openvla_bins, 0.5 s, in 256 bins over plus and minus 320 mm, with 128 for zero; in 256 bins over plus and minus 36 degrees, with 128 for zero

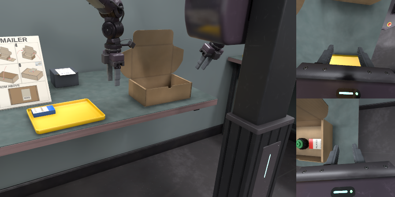R 264 -160 1268, -43 71 55, 78 -1 63, 34. L -145 -76 1057, -4 93 38, 52 34 -78, 62. Base. Camera 447, 4 -93 -37

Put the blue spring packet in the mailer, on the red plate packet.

128 128 128 128 128 128 78 80 140 110 128 128 128 144 128 128 128
